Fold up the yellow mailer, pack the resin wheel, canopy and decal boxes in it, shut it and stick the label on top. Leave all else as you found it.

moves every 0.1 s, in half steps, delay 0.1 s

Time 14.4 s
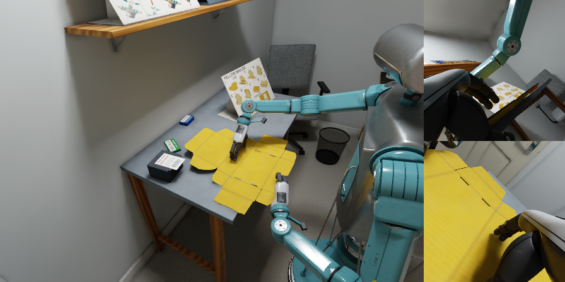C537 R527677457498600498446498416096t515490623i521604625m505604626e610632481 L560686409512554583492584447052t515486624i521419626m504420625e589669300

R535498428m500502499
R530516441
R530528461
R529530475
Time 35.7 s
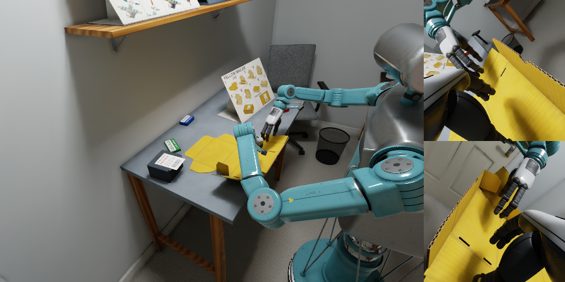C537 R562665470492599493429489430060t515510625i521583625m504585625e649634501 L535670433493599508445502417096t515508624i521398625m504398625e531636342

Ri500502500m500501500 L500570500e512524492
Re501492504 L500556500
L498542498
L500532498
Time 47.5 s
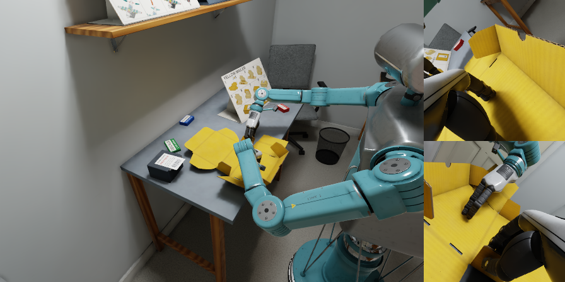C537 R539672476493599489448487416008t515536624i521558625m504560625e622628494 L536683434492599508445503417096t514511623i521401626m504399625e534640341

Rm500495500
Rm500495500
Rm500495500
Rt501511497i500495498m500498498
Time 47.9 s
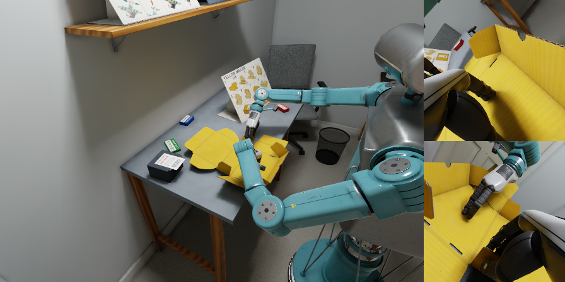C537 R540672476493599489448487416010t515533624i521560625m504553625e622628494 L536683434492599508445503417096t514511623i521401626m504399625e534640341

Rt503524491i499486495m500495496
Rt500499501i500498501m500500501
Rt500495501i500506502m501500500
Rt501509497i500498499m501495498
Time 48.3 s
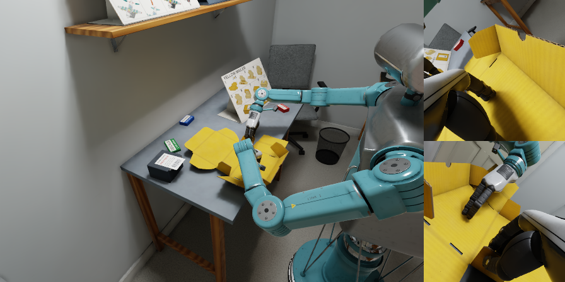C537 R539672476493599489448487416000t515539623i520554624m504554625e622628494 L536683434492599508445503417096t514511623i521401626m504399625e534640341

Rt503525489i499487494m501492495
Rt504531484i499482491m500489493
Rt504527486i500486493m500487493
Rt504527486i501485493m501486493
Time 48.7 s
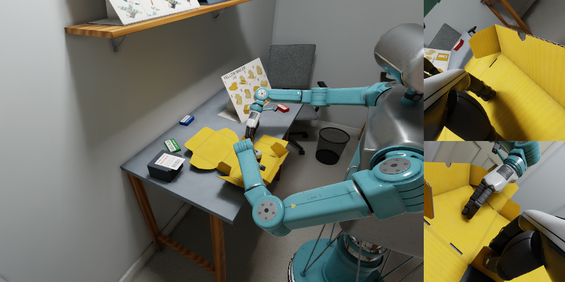C537 R540672476493599489448487416000t515541622i519553623m504553625e622628494 L536683434492599508445503417096t514511623i521401626m504399625e534640341

hold
Rm503487493
Rt503529485i494487493
R500502500502500498500
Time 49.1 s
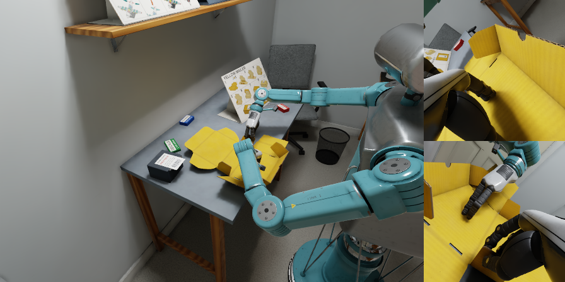C537 R539672476492599489448487416000t516540623i526552623m504552625e622628494 L536683434492599508445503417096t514511623i521401626m504399625e534640341

R506502489507502493500
R513504478514504491500
R517510475515504489500
R519516477512506490500
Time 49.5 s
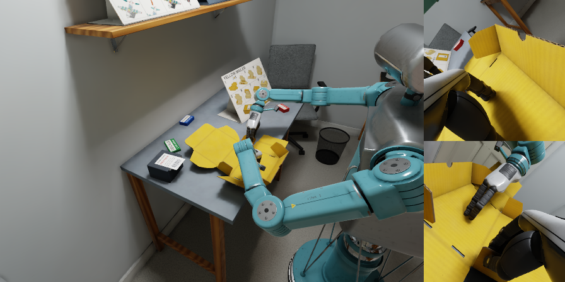C537 R541672474495600495447493416000t515541622i520553623m506553625e623627494 L536683434492599508445503417096t514511623i521401626m504399625e534640341

R520522480507506493500
R524530482t506528486
R523536486499504496500
R521540486501506496500
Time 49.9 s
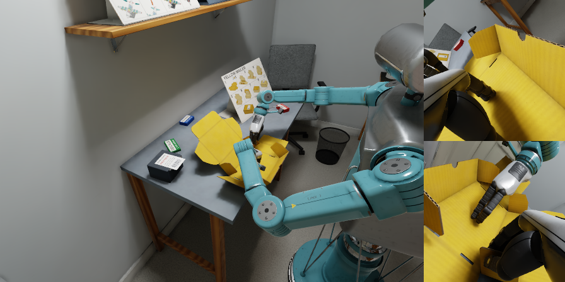C537 R545673469498600501444500417000t514541622i520553623m506553624e626628496 L536683433492599508445503417096t514510623i521401626m504399625e534640341

R513536488506514499500e521508508
R504532491510520502500
R500528490511526504500
R500528492513528505500
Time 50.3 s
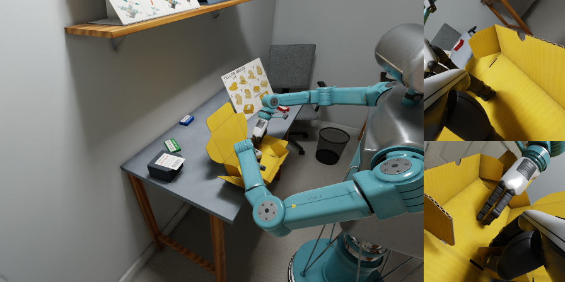C537 R547677466497600506436502423000t515541622i520553623m506552624e631629498 L536683433492599508445503417096t514510623i520401626m504399625e534641341

R500528492513526507500
R500528492513526509500
R499526494513526509500
R497526495510526510500t506528486i500485493
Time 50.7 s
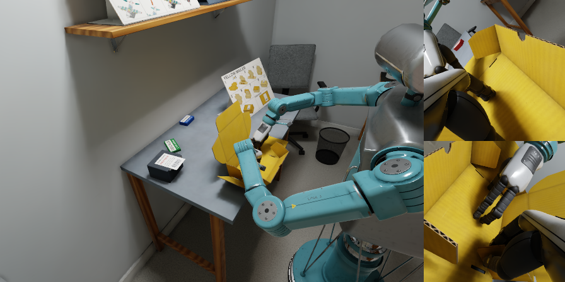C537 R546679463491598519421504439000t515541622i520553623m506552624e634631498 L536683433492599508445503417096t514510623i520401626m504399625e534641341

R497526493510526510500
R497524495510526510500
R496520497507516506500
R500516502502506500500
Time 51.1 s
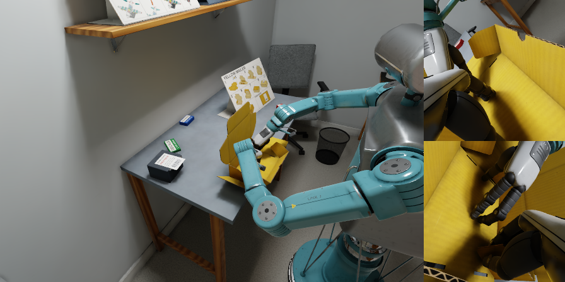C537 R545681462487595528412502453000t515541623i520553623m506552624e634635497 L536683433492599508445503417096t514510623i520401626m504399625e534641341

R501514504498502498500
R501514504
hold
R497514505 L494518499 B498500499
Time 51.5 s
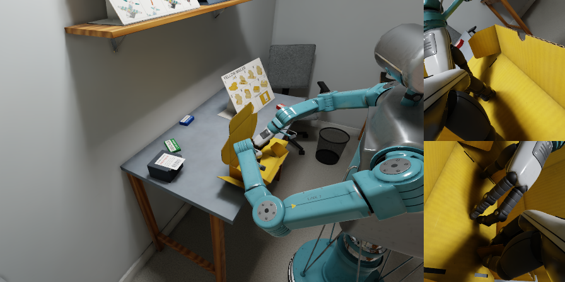C537 R545681461486595529411501455000t515541623i520553623m506552624e634636496 L536683433492599508445503417096t514510623i520401626m504399625e534641341

R490514508498500498500 L487518502 B496501498
R485514511 L483518503500498498500 B493501497
R479514514498498498500 L478518506 B490502496
R476514516 L476518507498498500500 B488503495
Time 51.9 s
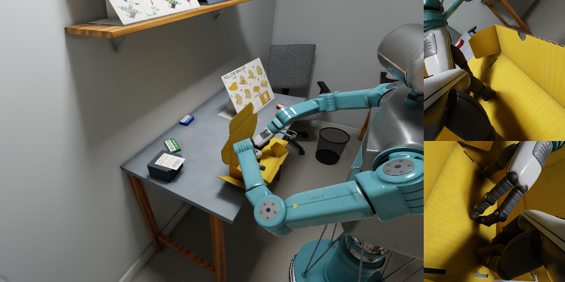C537 R545681461486595529411501455000t515541623i520553623m506552624e635635495 L536683434492599508445503417096t514511623i521401626m504399625e535640342

R474514517t507528485i499485492 L474518507500498500500 B487503494
R472514517498498498500 L474518509500496498500 B487503494
R474512517 L474518509 B487503494
R476512516 L476518507 B488503495
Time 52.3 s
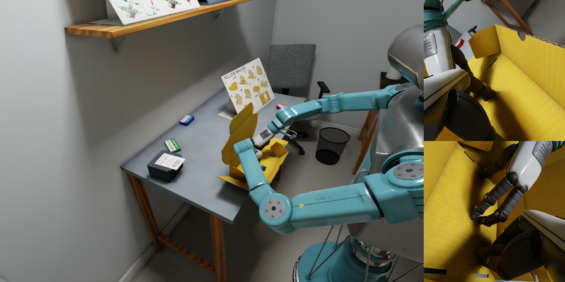C537 R545681461486595529411501455000t515541623i517553623m506552624e638635490 L536683434492599508445503416096t514511623i521401626m504399625e539639342

R481512514500500498500 L480518506 B491503496
R485512511 L485518503498498498500 B493502497
R490512508498500498500 L490518500 B496501498
hold
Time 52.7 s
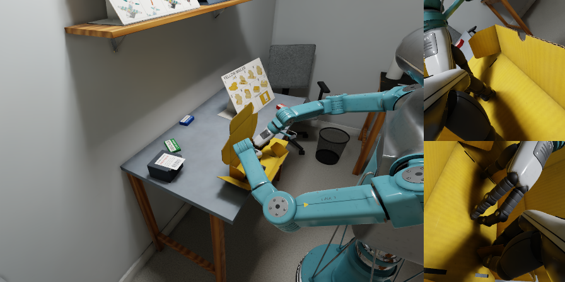C537 R545681461486595529411501455000t515541623i518553623m506552624e640634485 L536683433492599508445503416096t513510623i520401626m504399625e542638343

hold
R497508504 L496486499
R499514506i502484492m499488495 L493466494500498498500m500499500
L481430482512484490500t501500500i501496499m500499500
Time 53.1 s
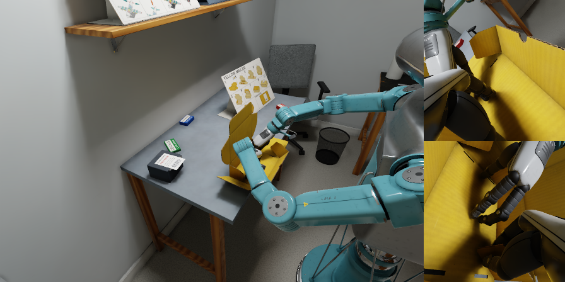C537 R545681461486595529411501455000t515541622i518553623m506552624e639634485 L535681433493599508445502416094t515508624i521401626m504398625e541638343

R503516505 L473406464522468482500t500503499i501494498m500497500
Rt505528486i498485493m501491496 L469402451527460477500t500504499i500493498m500496500
L470414445528460475500
L473428442528460475500m500498500
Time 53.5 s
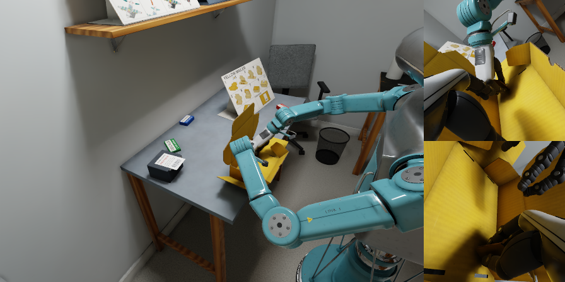C537 R545681462486595529411501455000t517541623i524553623m503552625e639634485 L530660424503597525471525408096t515512623i521396625m504395625e538636324

L476438438528460475500
L477452434528460475500e519498396
L479464432526460475500
L481476431526460475500
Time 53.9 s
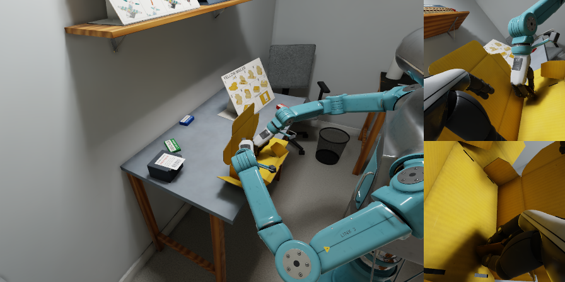C537 R545681462486595529411501455000t517541623i524553623m503552625e639634485 L525649412508590544501544410096t515512623i521395624m504394625e540637308

Rt504528486i496485492m501490495 L484486429526460475500
L484496425526460475500
L486506426526460475500
L490518429524462474500
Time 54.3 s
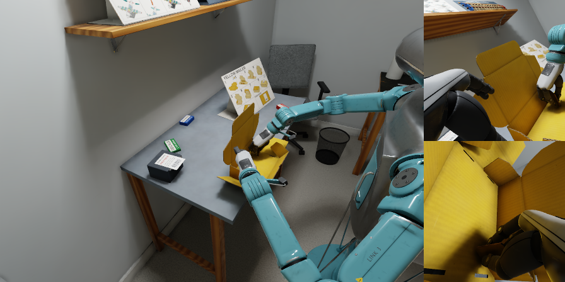C537 R545682462486595529411501455000t517541623i523553623m502552624e639634485 L522646395507576565540557428096t515512623i521395624m504394625e552632280

L493526431522464474500
L498534438521468476500
L501542445519470477500
L502556449515468476500
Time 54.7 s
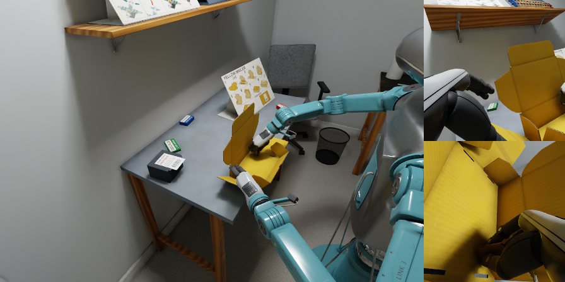C537 R545682462486595529411501455000t517541623i523553623m502552624e639634485 L521651383503565576563558448096t515512623i521395624m504394625e562630270

L506580458509464475500
L513596476503468476500
Rt503527486i496484492 L516586511495480485500
L513558535489492494500
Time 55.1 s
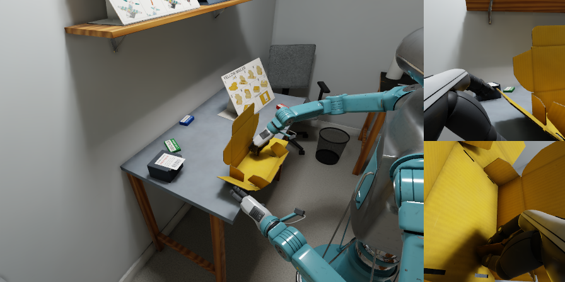C537 R545682462486595529411501455000t517541623i524553623m502552624e639634485 L523667377496560580582548468096t515512623i521395624m504394625e586651272

L507528528490498498500
hold
hold
hold
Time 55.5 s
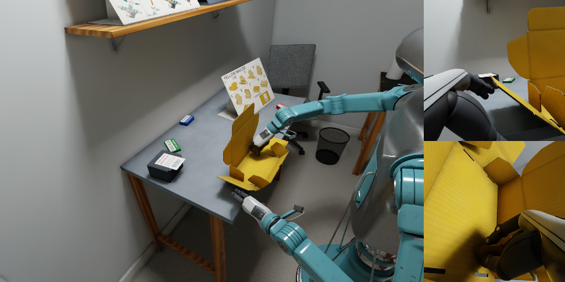C537 R545682462486595529410501456000t517539623i527551623m503551624e639634485 L524673381495564576583545467096t515512623i521395624m504394625e591660280

hold
Rt503530485i493486492m502490495
L498502500
hold
Rt505528486m503488493 L498502500
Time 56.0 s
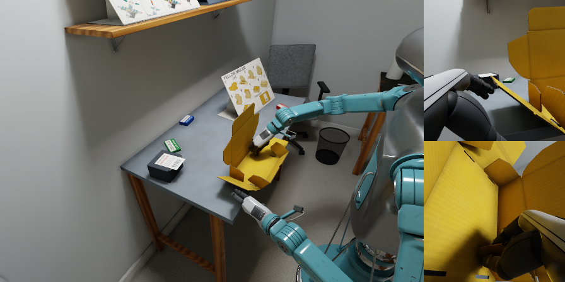C537 R545682461486595529411501455000t515541623i518553623m502551625e639634485 L524673381495564576583545467096t515512623i521395624m504394625e591660280

hold
hold
R501508506
R501504506
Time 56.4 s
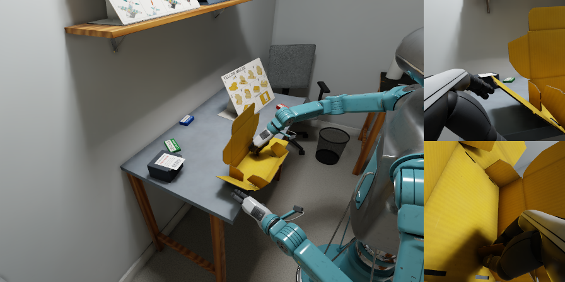C537 R545682461486595529411501455000t515541623i517553623m501551624e639634485 L524673381495564576583545467096t515512623i521395624m504394625e591660279

hold
Rt504527486
hold
hold
R501504504 L500486520500504502500
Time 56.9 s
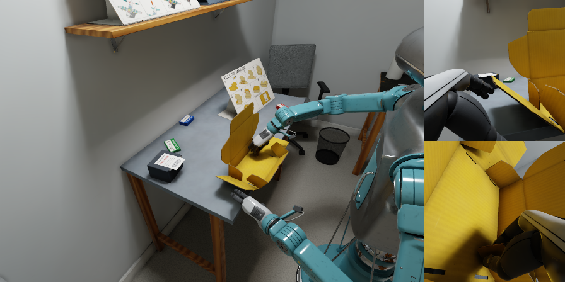C537 R545681462487595529411501455000t515541622i517553623m501551624e639634485 L524673381495564576583545467096t515512623i521395624m504394625e591660279

L502470541497506505500
L512464549494504509500
L527464548494502511500
Rt503527487 L535470550493500513500
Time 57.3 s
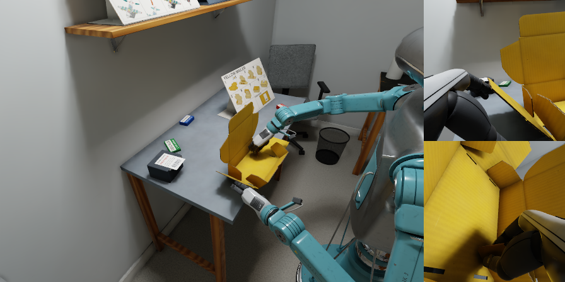C537 R545681462487595529411501455000t515541622i517553623m501551624e639634485 L525668387495566575580547464096t515512623i521395624m504394625e589663285

L536476554493498513500
L538484557491500513500
L538492557491500513500
L538504555493500513500i501500500
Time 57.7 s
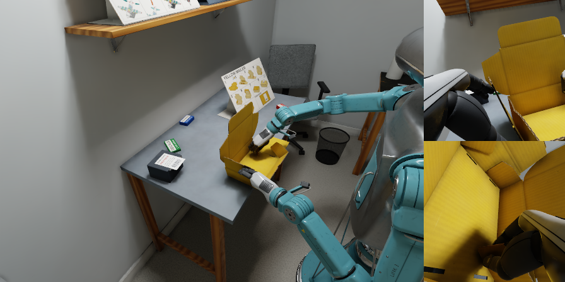C537 R545681462487595529411501455000t514541623i517553623m501551624e639634485 L533663398488569571576553461096t515512623i521394624m504394625e594671299

L536510552495500515500
L526514542496502511500t500496501i500503501m500502500
Rt502526487m504487493 L516516530497504505500t500489503i500507502m500504501
L506512520496506501500t500482504i500512503m500509501
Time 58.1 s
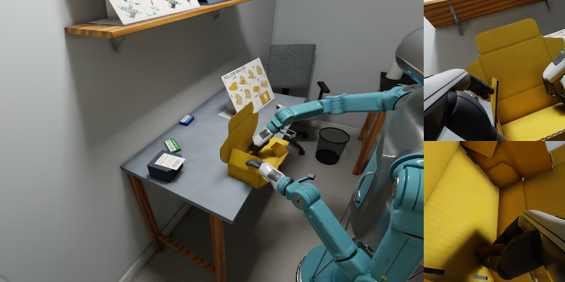C537 R545681462487595529411501455000t514541623i517553623m501551625e639634485 L540664409481571568570558459096t515511623i521395625m504394625e601675310

L500506512494508499500t500481503i500513503m500508500
L496504507493508496500t501473502i500518503m500510500
L496504507493508496500t501471500i500518502m500509500
L498502508490508498500t501475498i500515501m500509500
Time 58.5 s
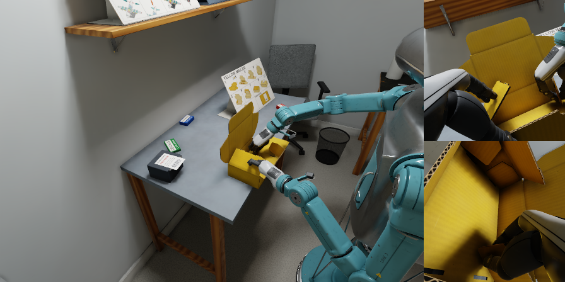C537 R545681462487595529411501455000t514541623i517553623m501551625e639634485 L540666412485574566568556453061t515486628i520413629m504406626e595674311

L498502508488508498500t501486497i500509498
L498502508488506498500t501484493i500524491m500521497
L496502509488506500500t502474490i500530492m500530497
Rt501526487m504487492 L496502509488506500500t501486495i501515496m500518499
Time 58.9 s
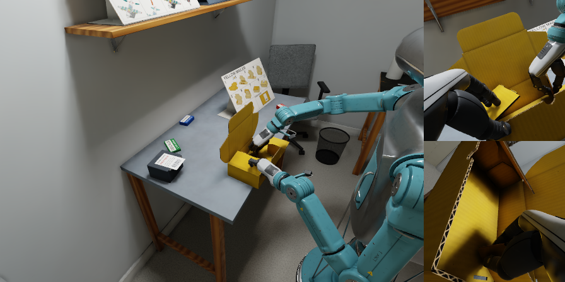C537 R545681462487595529410501455000t514541623i517553623m501551625e639634485 L540666413489579561566551445022t516466624i520435625m504424625e589674313

L496504509488506500500t500504500i501497500m500505500
L496508509488504500500t499523503i501480503m500491501
L496510509486504499500t499515503i500490502m500499501
L496510509486504499500t499512501i500491501m500494502
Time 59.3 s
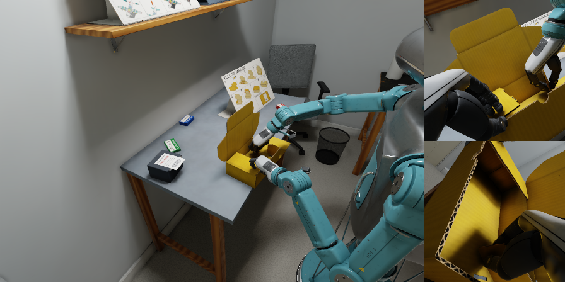C537 R545681462487595529410501456000t514541623i517554623m502551625e639634485 L539666414490583555564548440018t516467623i521436624m504433624e585673315

L496510509484504499500t500503500i500498500m500498501
L496510509480506498500t500507500i500493500m500490501
L494508511478506498500t500511500i500489500m500484501
L494508507484504497500t500511500i500490500m500482501
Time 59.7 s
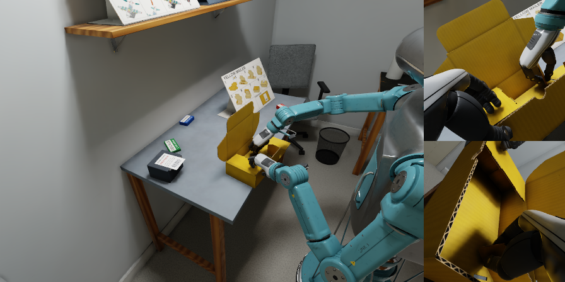C537 R545681462487595529410501456000t514541623i517553623m502551625e639634485 L539667416492589545562540432036t515479624i521427625m504428624e579672319

Lt500507500m500486500
hold
Li500499500m500497500
Rt500526487i503482491 Lm500501501
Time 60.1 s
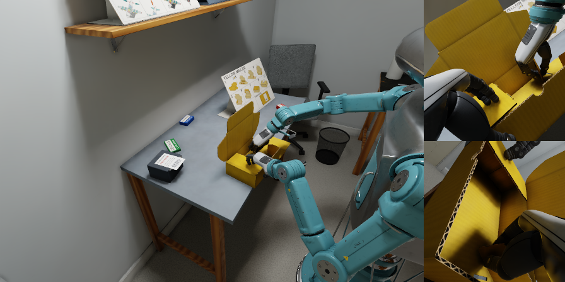C537 R545681462487595529410501456000t514541623i517554623m502551625e639634485 L539667416493592539561535429061t515489624i521418625m504409625e576670321

Lm500503501
L500504502498502500500t500497500i500502500
L497506504496508499500m500509500
L495508503494514499500t500495500i500504500m500502500
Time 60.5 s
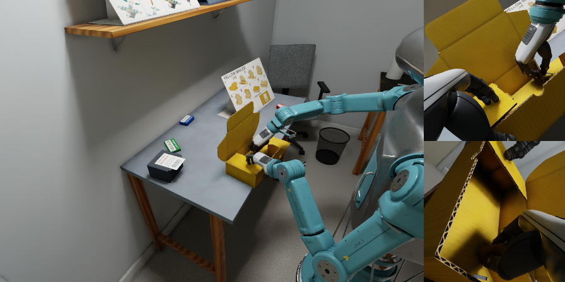C537 R545681462487595529410501456000t514541623i519554623m502551625e639634485 L538667416493592539560535428061t515489624i521418625m504410625e575670321

L493508503494518499500t501483498i500511499m500506500
L493508505493518496500t501478496i499515498m500507499
L493510505487514495500t502469491i499521495m500513498
L495510505481512494500t502472491i499518495m500515498
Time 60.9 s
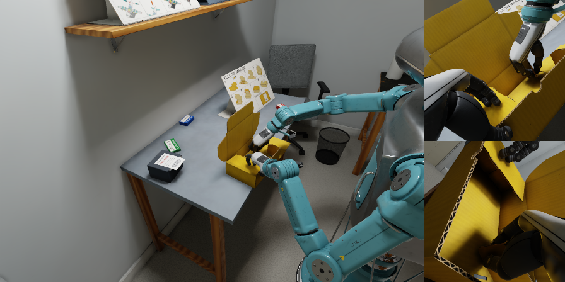C537 R545681462487595529410501456000t514541623i519554623m502551625e639634485 L537668417498593536552532420040t516476623i521429624m504414625e570668321

L496510509473508491500t502482494i500508498m500511499
L496510509466502487500t501494499i500502501m500509500
L496512509464498487500t500500502i501499502m500504501
L496514509462496486500t500504502i501496502m500501501
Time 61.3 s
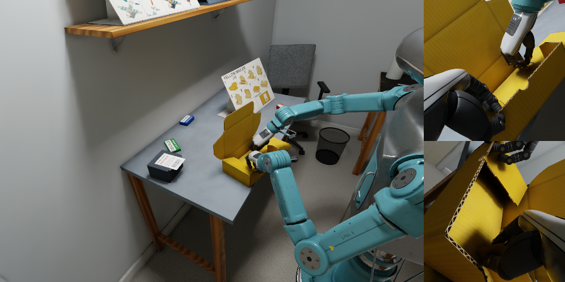C537 R545681462487595529410501456000t514541623i519554623m502551624e639634485 L537670417505598518548513414010t516459619i520443621m504426623e562663328

L494516509462492486500t499504502i500497502m500502501
L494514507464490487500
L495512505466488485500t499506502i500495501m500499501e472464547
L494510501472490488500t499509502i500492501m500500501e469460531
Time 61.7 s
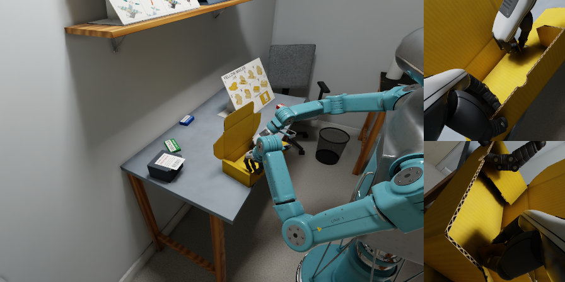C537 R545681462487595529410501456000t514541623i519554623m502551624e639634485 L537672418515599492553485416015t516465622i521440624m504429624e556657340

L495506497485498495500t499517502i501485501m500494501e480476508
L500502492498508500500t500508501i500494501m500500501
L500502490504512503500t500509500i500493500m500494501
L500502492504512503500t500503500i500498500m499498501
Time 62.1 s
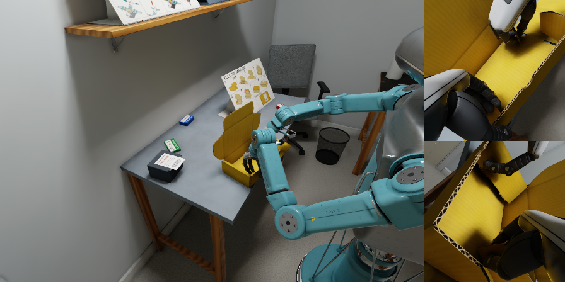C537 R545681462487595529410501456000t514541623i519554623m502551624e639634485 L536673417520596480553472420036t515478624i521427625m505427625e552652343

Rt499525487 L500502492504512501500t500508500i500493500m499492500
L500502492504514501500t500502500i500498500m499495500
L500502490504516503500t500507500i500494500m499490500
L498502489505520503500t500503500i500498500m500494500
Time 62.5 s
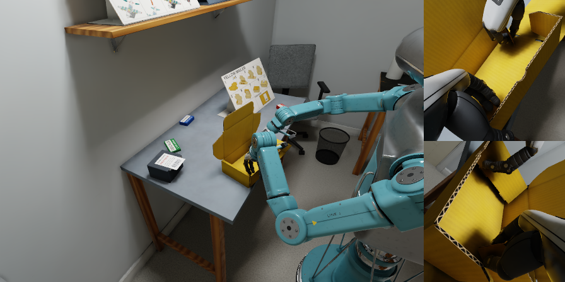C537 R545681462487595529410501456000t514541623i519553623m502551624e639634485 L536674415516597481544476413047t515484624i521422625m504422625e551652339

L492506488509534506500t500507500i500493500m500489500
L486508487513548509500t500503500i500497500m500494500
L486510489513554509500t500503500i500497500m499495500
L486508491514554509500t501500500i500499500m499500500
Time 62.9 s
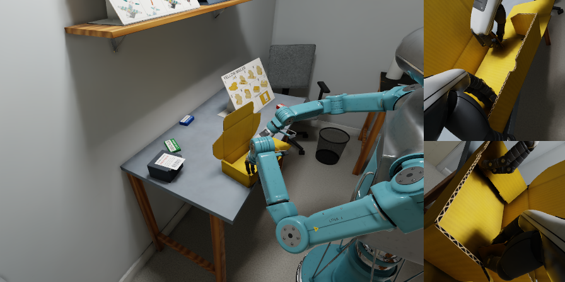C537 R545681462487595529410501456000t514541623i519553623m502551624e639634485 L535674413507598484523483404060t515490624i521417625m504412625e550652334

L485508493514554509500i500500499
L483508494514554509500t500499500i500501500m500503500
L482508496513554507500t500498500m501500500
L486506499513546507500t500493499i500504500m500502500
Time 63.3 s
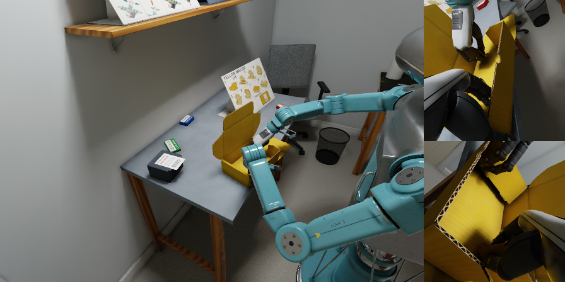C537 R545681462487595529410501456000t514541623i519553623m502551624e639634485 L531676411495600496479495402060t515489624i521417625m504412625e548650328

L492504500507526506500t500493500
L496502499502508502500m500502500
Lt500505500i500498500m500506500
Lm500507500
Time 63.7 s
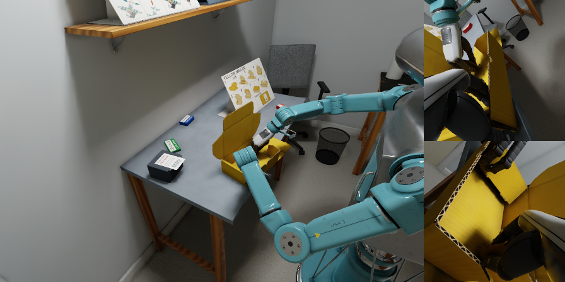C537 R545681462487595529410501456000t514541623i519553623m502551624e639634485 L529677412492600502463498407052t515483624i521419625m504413625e547650328

L498502500502506500500t500504500i500499500m500508500
L492504500507528504500i500501500m500507500
L489506502511540506500t500497500i500504500m500501500
L496504507507526504500t500493500m500501500
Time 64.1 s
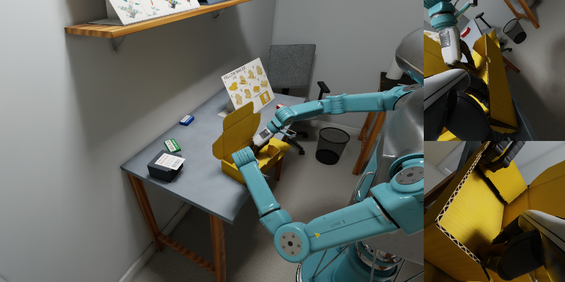C537 R545681462487595529410501456000t514541623i519553623m502551624e639634485 L528677412490599506451501413055t515488624i521418625m504418625e546649328

L505504513504508499500t500493500i500503500
L509504516505502497500t500494500i500504500m500503500
L509504516t500495500i500504500m500503500
L509504516502500498500t500492499i500504500m500503500
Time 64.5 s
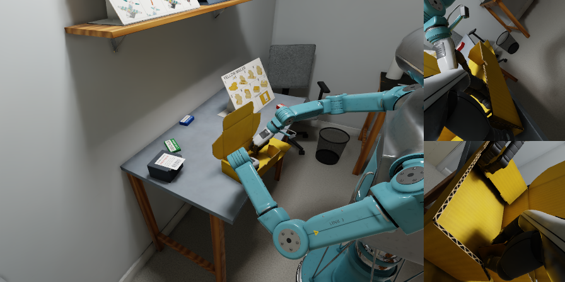C537 R545681462487595529410501456000t514541623i519553623m502551624e639634485 L529678414491599511444504417048t515484624i521422625m504419625e547649330

L507504514502500498500t500489499
L504504509502500498500t501486498m500502499
L501504504t501484498i500502500
L500504502502500498500i500503500m500502500
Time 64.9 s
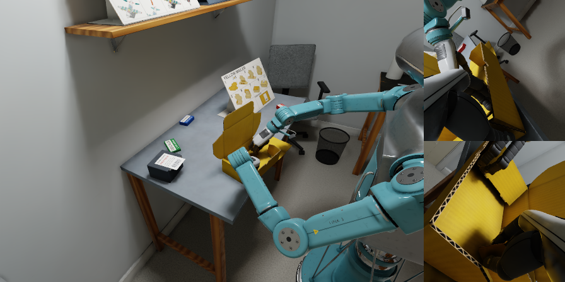C537 R545681463487595529410501456000t514541623i519553623m502550624e639634485 L530678416492599512444505417047t516486625i521425625m504423625e547649331

L500504500t500484498m500502500
L500504500t500484497i499504499
L500504500t500484497i499505499
L500504502m500502499
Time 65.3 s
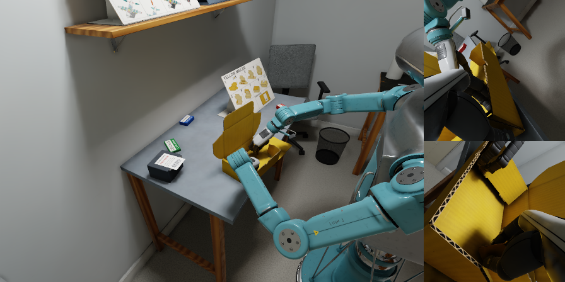C537 R545681463487595529410501456000t514541623i519553623m502550624e639634485 L529678415492599513444506417043t516482624i521426625m504424625e547649330

Lt501482497i500508499m500506499
Rt498525488m503487492 L501502504t501481496i500509498
L501500504505500497500t501480496i500509498
L500500502512502490500t500479496i500507499m500503500
